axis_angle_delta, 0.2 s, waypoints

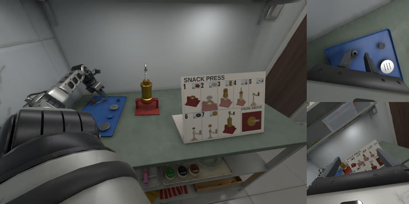R 407 -124 1218, 68 73 -7, 68 -66 -31, 110. L 242 768 834, 37 12 -92, 31 -95 0, 39. Base. Head 50 36. Camera 96 67 1232, 52 62 -59, 76 -64 0

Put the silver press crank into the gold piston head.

right position: 0.0 0.0 0.0
left position: -1.0 0.3 0.0; rotation: -0.02 0.11 -0.99 0.9
head: -0.1 0.0
